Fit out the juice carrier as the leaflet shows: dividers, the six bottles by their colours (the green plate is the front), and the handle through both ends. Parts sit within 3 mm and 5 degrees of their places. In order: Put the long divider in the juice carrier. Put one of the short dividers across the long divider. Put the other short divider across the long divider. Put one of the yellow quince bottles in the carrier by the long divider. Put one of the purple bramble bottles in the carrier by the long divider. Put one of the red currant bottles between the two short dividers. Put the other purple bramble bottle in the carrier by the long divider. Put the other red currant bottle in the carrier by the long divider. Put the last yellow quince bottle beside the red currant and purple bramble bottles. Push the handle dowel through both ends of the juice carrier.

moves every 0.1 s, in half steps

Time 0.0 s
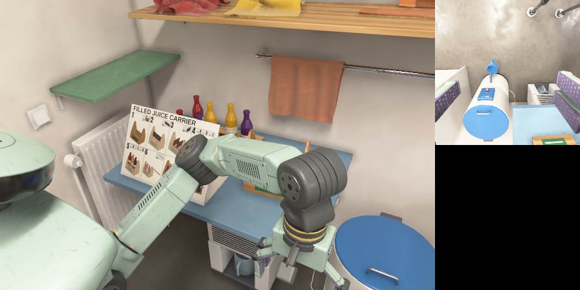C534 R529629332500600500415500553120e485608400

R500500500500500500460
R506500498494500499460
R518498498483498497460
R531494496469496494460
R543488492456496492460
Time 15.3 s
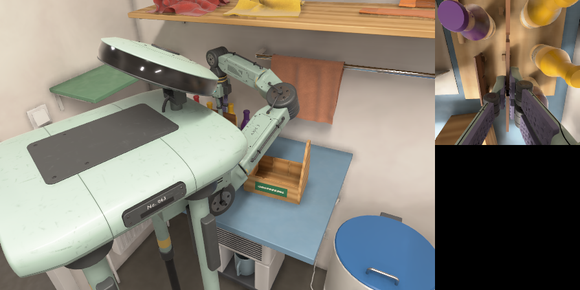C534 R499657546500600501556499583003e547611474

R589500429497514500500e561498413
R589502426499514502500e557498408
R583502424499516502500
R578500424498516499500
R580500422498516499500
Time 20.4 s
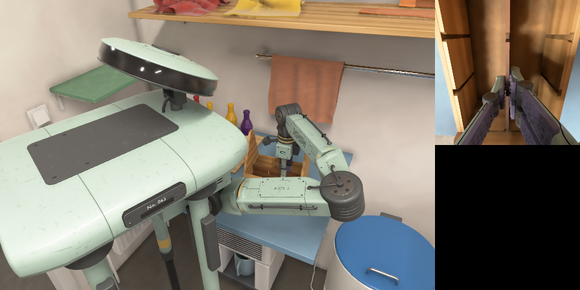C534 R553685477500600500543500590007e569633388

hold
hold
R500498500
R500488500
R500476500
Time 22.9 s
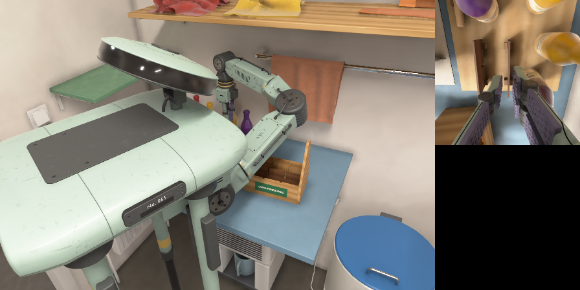C534 R502661544500600500551500586014e553615470

R477504521
R489510512
R498510503
R497506500
R500502500
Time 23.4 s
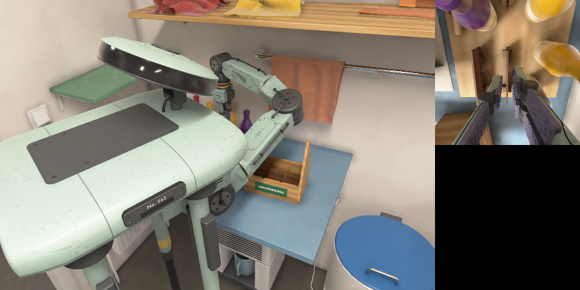C534 R500662546500600500551500586014e551616474

hold
hold
hold
R500514500
R500528500
R500544500
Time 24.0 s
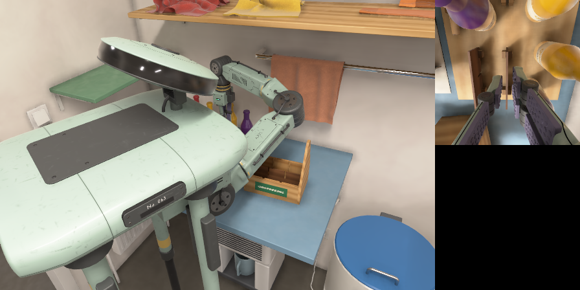C534 R500667547500600500550500586014e552618474

R500554500e509520502
R500562500e509522502
R500562500e510526503
R501554498e509526504
R500542500e506518502
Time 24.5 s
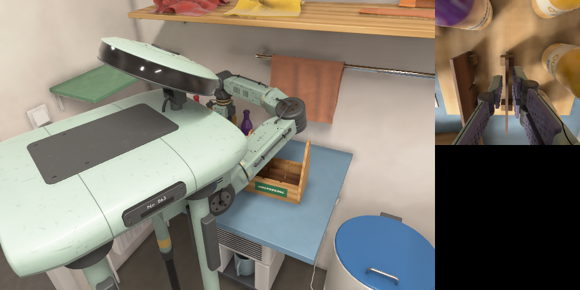C534 R500681546500600500550500586014e555624475

R500528500500502500500e503512502
R500514500e502506501
hold
hold
R500500500500500500486
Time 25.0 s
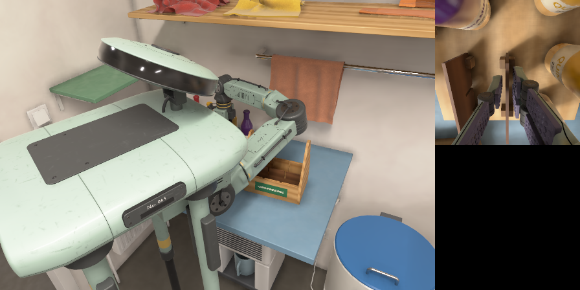C534 R500685546500600500551500586014e555626475

hold
hold
hold
hold
hold
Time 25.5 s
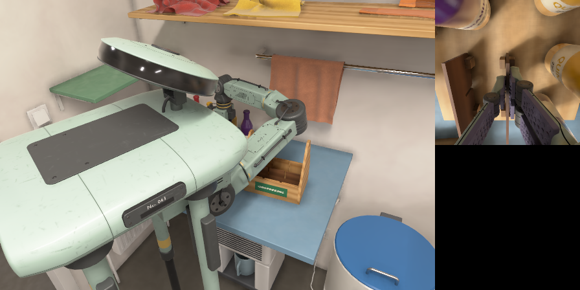C534 R500685546500600500551500586003e555626475

hold
hold
R500486500
R500472500500498500500
R502456497500496500500
R509446492500492500500
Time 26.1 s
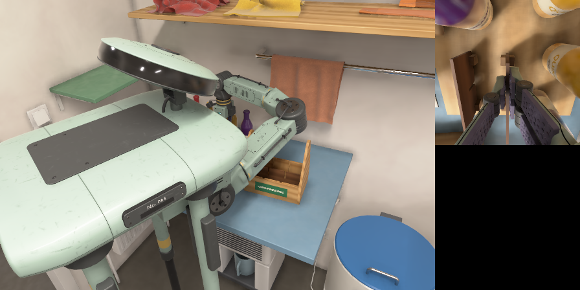C534 R500680546500600500550500587003e555624474

R525440479500480500500e510476473
R542442464499472502500e522480457
R553450455497466500500e529488447
R557458450498462499500
R555464451498462499500
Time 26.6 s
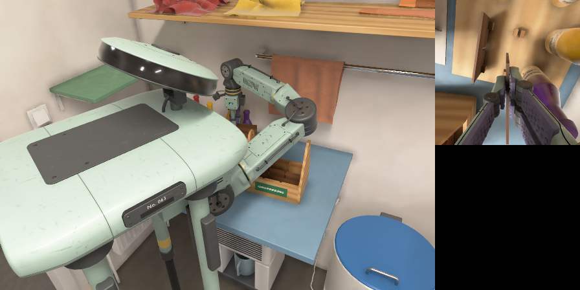C534 R511665536500600500525500597003e561620462

R553468455498462499500
R554472457498462499500
R554474460500462500500
R556476461499462502500e521510454
R556480461497462500500e517504453
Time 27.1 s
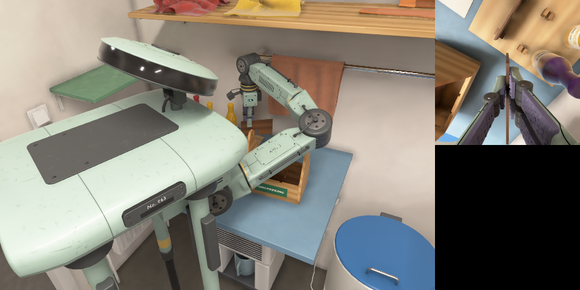C534 R526657525499600501490499599003e568623449

R554484463498462499500e511490448
R556488461500462497500e511492444
R552492456498462499500e513506448
R545500451500462500500e511504444
R537506446500462500500e508498432
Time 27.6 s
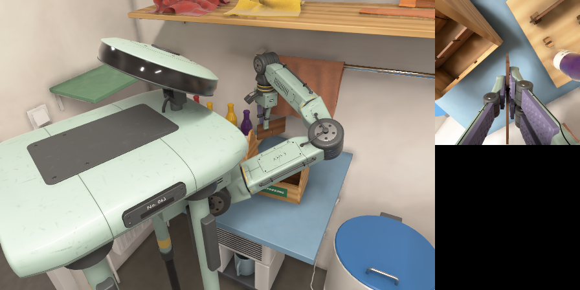C534 R540655514500600500456500590003e571623434

R529508437500462500500e508504432
R517512433500462500500e503502428
R506514430498462499500e500502428
R493512425498464499500e498504429
R482512423499462502500e491498424
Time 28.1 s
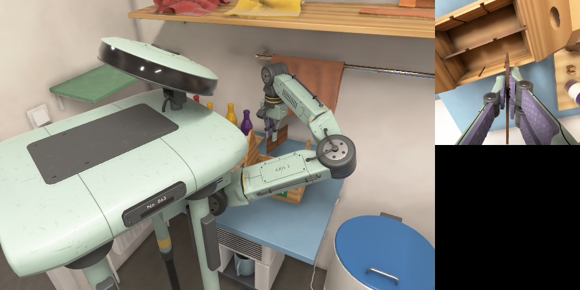C534 R543658495501600501427500568003e572624414

R474512424499464502500e489504430
R470514429497468500500e488504435
R472518440497474500500e485496439
R478520456499482502500e488500456
R485520474499488502500
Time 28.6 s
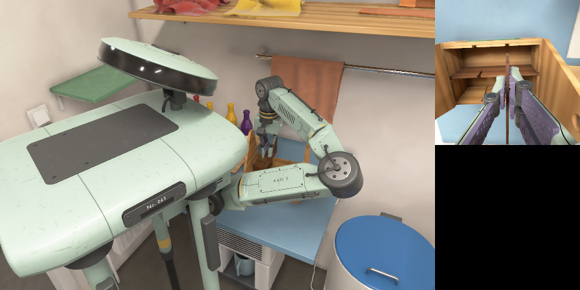C534 R536662478500600500411500546003e569624397

R494518488499492502500
R498514496
R500508500
hold
hold
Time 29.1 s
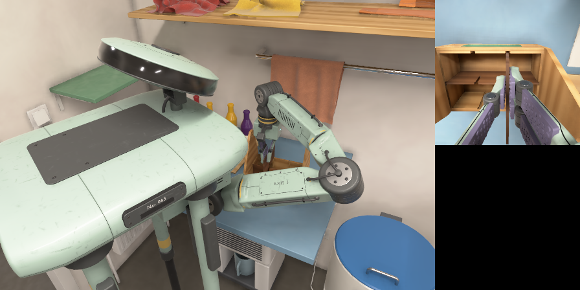C534 R536665476500600500410500543003e569627395

hold
R500504500
R498510499
R498512499
R500512500
R500514500
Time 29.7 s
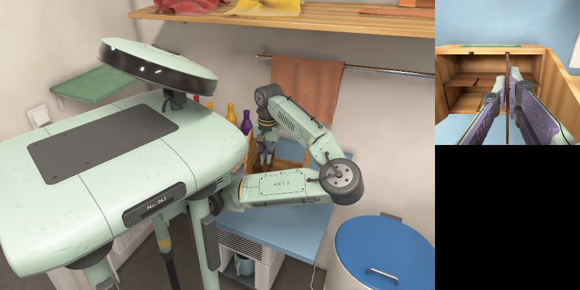C534 R536668476500600500410500543003e570628395

R500516500
R500520500
R500526500
R500530500
R500530500
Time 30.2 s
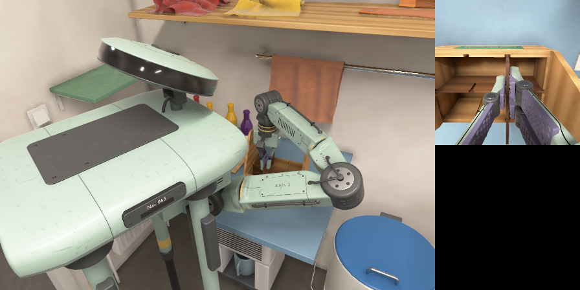C534 R536674476500600500410500543003e571631395

R500530500
R500530500e502510494
R500530500e501508496
R500530500
R500526500
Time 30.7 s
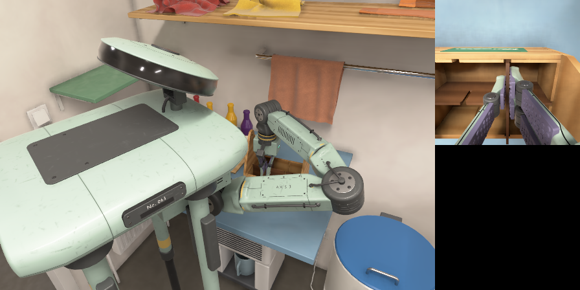C534 R535682476500600500410500543003e571634394

R500518500
R500512500
hold
hold
R500500500500500500510
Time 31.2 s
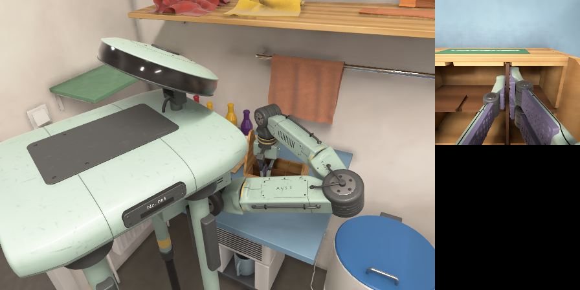C534 R536685476500600500410500543003e572636394

R500500500500500500508
hold
hold
hold
R500488500
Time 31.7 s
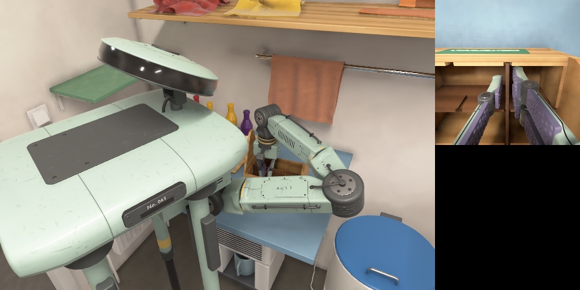C534 R536685476500600500410500543014e572636394

R500474500
R502462501500502500500
R505454504500506500500
R518448513500516500500
R529446524500526500500e492458511
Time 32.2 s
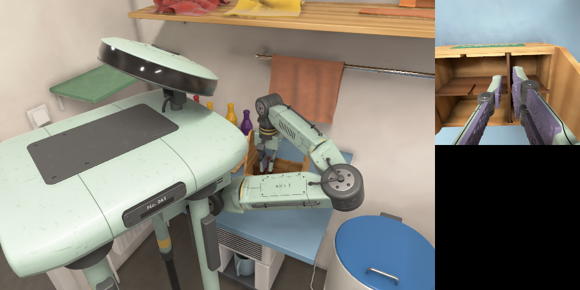C534 R537675478500600500412500548014e571631395

R533450536500534500500
R531456545500536500500
R524468552500538500500
R516476556500538500500
R509482559500538500500
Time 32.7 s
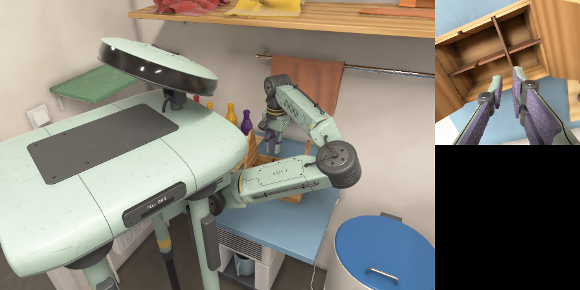C534 R544664489499600500431499572014e569619405

R505486558501538498500e500480554
R499490556501538498500e505494558
R495492558501538498500e502490558
R487492555501538498500e499488556
R479490549501538498500e501502556
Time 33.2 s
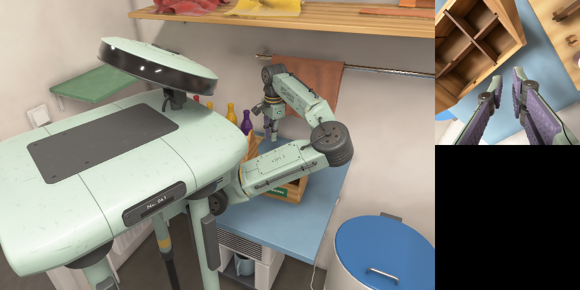C534 R544661505500600500464500593014e569615420

R468490544500540500500e497498552
R458492534500538500500e496498546
R451492523501538498500e498500540
R446494520503538500500e494496538
R443498520502538501500e495502541
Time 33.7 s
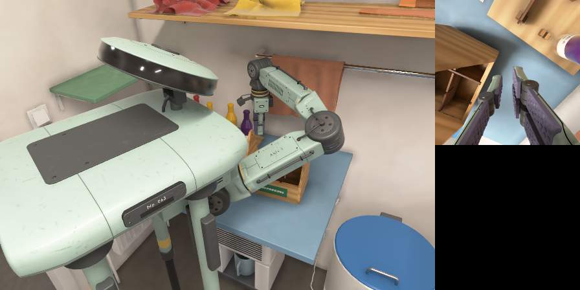C534 R532659514500600500500500600014e568615433

R441500519500538500500e492500541
R440500518500538500500e488496543
R439500519500538500500e491504550
R433502523502538501500
R433506523500534503500
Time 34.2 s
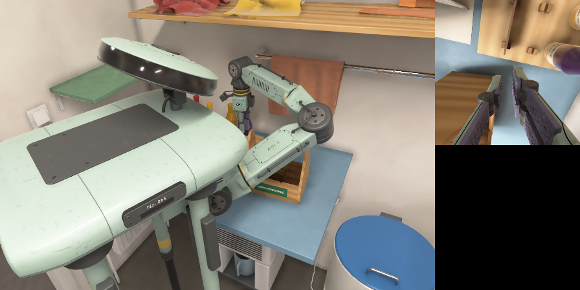C534 R515659520500600500535500594014e565614446

R441506519499528502500
R454508516500522500500
R473512510500514500500
R486514505502506501500
R494510501502502501500
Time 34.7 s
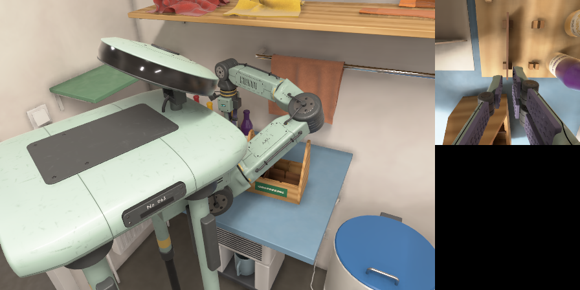C534 R505661523500600500551500586014e561611453

R498506499
R500504500
hold
hold
hold
R500512500
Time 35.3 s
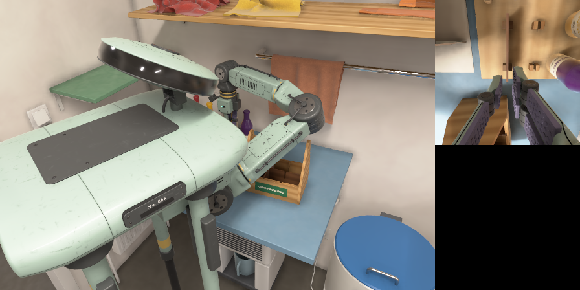C534 R504662523500600500551500586014e561611453

R500528500
R501546498
R503556500
R500560500
R500560500e506518505
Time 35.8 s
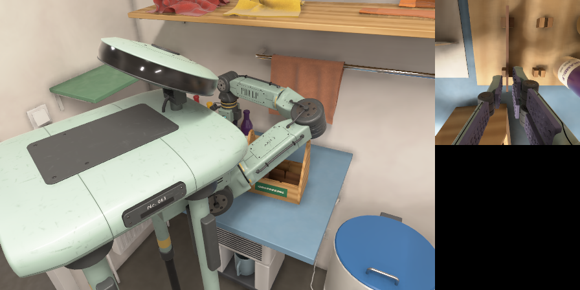C534 R505675523500600500551500586014e563617454

R500554500
R500544500
R500528500
R500514500
R500504500
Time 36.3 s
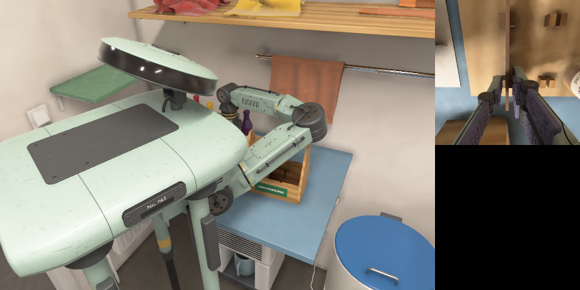C534 R505685523500600500551500586014e564620455

hold
R500500500500500500486
hold
hold
hold
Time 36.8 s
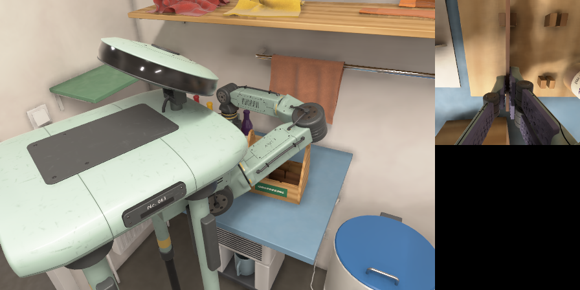C534 R505685523500600500551500586004e564620455

hold
hold
hold
hold
R500488500
R500472500
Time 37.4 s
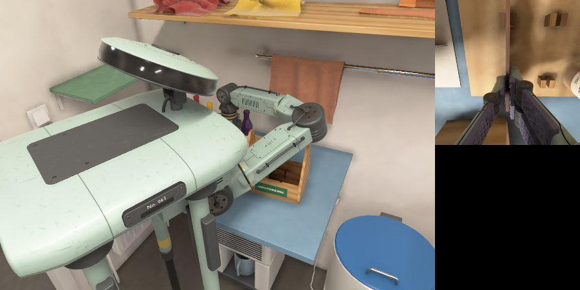C534 R505684523500600500551500586003e564620455

R503454500500496500500
R508440499500490500500
R526428499500478500500
R543426499500468500500e502488477
R557432500500464500500e506494475
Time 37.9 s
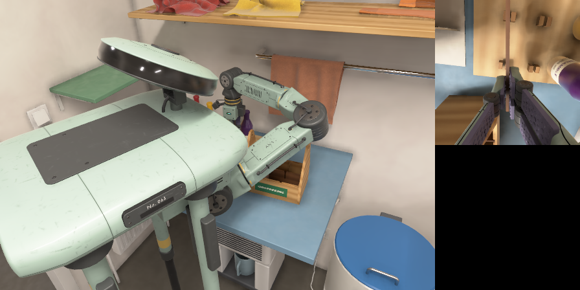C534 R510667523500600501537499593003e564616451

R562444501498464499500e509502477
R563454499498464499500
R564460497498462499500
R564464497500462500500
R561468498500462500500
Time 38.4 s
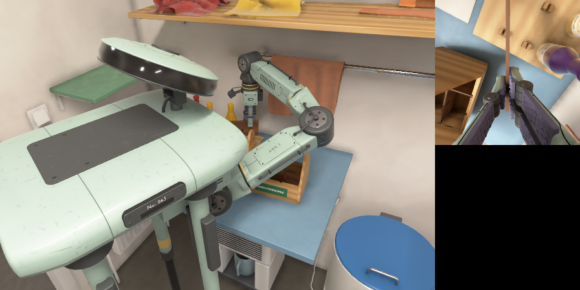C534 R525655523499600500507500600003e567619445

R562470496500462497500
R562472493500462497500
R560476492500464500500e505498479
R563480489500462500500e501482468
R561486481501462498500e503490465
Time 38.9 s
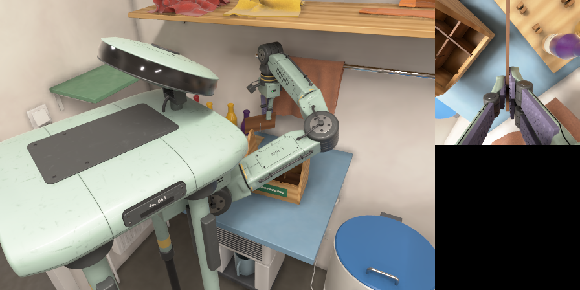C534 R544647521499600500468500595003e569619440

R557494473501462498500e509506464
R550506462500464500500e507500453
R540516452498464499500e508502442
R530522442498462499500e508508434
R520524435500462500500e504504426
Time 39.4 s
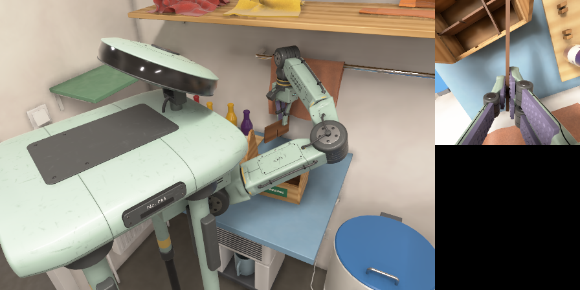C534 R556649511500600500440500580003e571621426

R509528430499462502500e504512424
R500532428499462502500e500510423
R499538427500464500500e495510419
R498540432500468500500e496520425
R497536443499474502500e493516438
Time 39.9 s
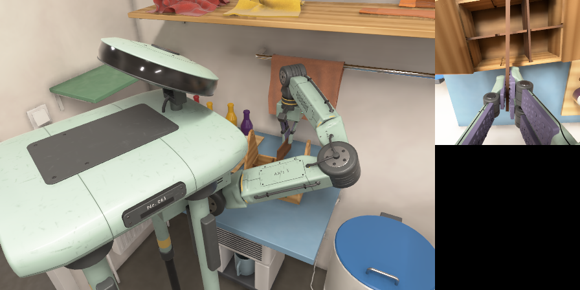C534 R557658492500600501416500555003e571624405

R498530459497482500500e488498449
R499524474497490500500e490494470
R498520486499494502500
R499512494500496500500
R500506500
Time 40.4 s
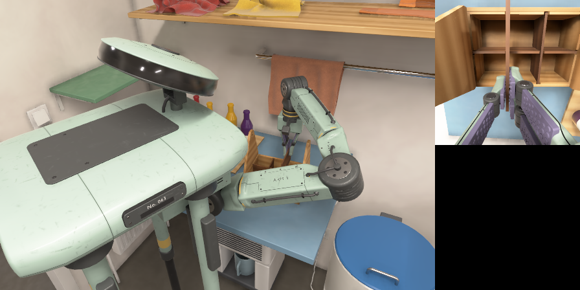C534 R557665484500600500410500543003e569625397

R500502500
hold
hold
hold
R499504502
R499510502
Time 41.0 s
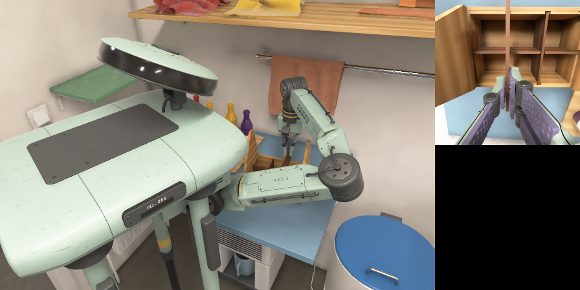C534 R557666484500600500410500543003e569625397

R500514500
R500512500502500501500
R500512500
R500514500
R500520500
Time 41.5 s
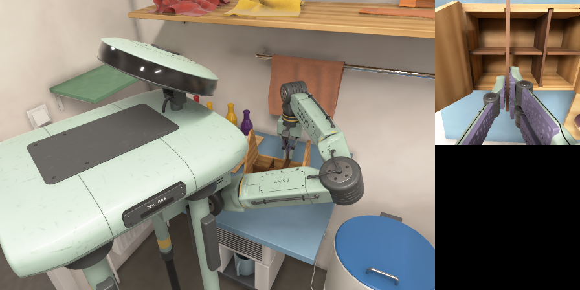C534 R557669484500600501410499543003e570628396

R500526500
R500530500
R500530500e501508498
R500532500
R500532500
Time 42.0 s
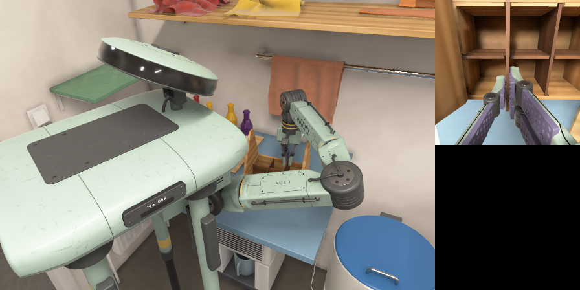C534 R557677484500600500410500543003e571631396

R500530500
R500530500
R500524500
R500520500
R500512500
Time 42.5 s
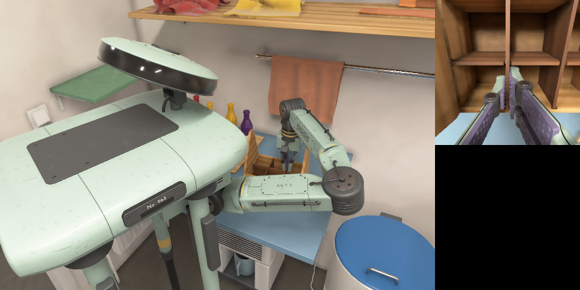C534 R557685484500600500410500543003e572635395

R500506500
hold
hold
R500500500
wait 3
R500500500500500500510
R500500500500500500508
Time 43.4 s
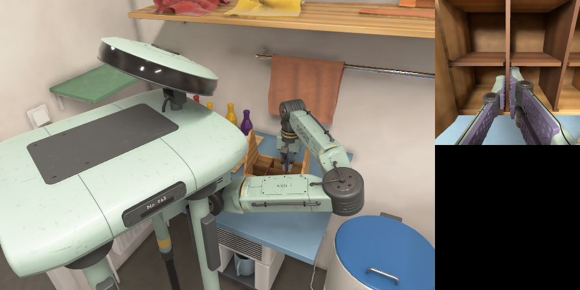C534 R557685484499600500410499543007e572635395

hold
hold
R500496500
R500486500
R500472500
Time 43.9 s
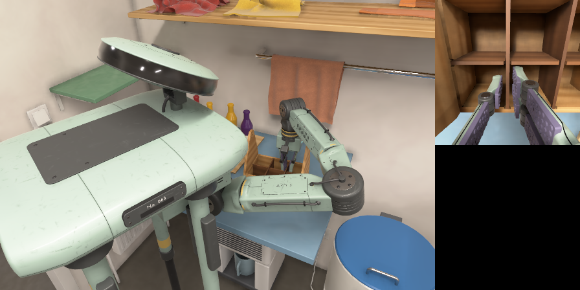C534 R557683484500600500410499543014e572635395

R500460500
R498448506
R492434521e497460528
R485426541500496500532e499452549
R476426557498486499500e501452570
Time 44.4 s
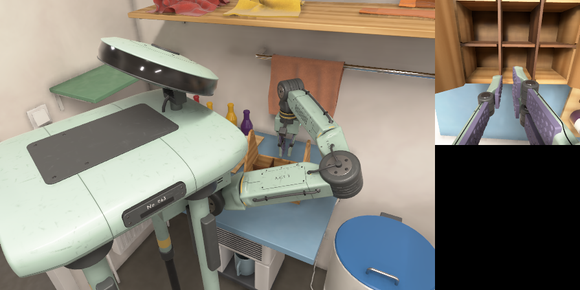C534 R554666490500600500409499541015e571627401

R466432570498478499500e502458586
R457442575500476500500e498466590
R449454577500474500500e494472592
R442462576500470500500e491476593
R433468578500466500500e486478597
